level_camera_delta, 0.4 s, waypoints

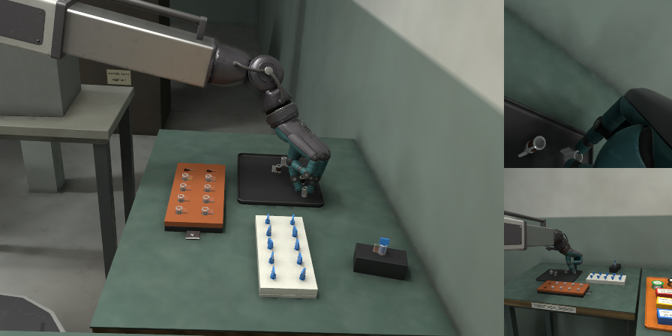R 135 467 825, -6 98 -16, 94 0 -35, 0, tips 22 36 123, 21 58 122, 6 29 74, -8 26 66, -19 29 67. Base. Camera 495, 3 46 89, 100 -7 0

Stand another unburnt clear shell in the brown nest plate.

R501493500500500500501t501507498i500496499m500500500r499500502l502500498 B500500500
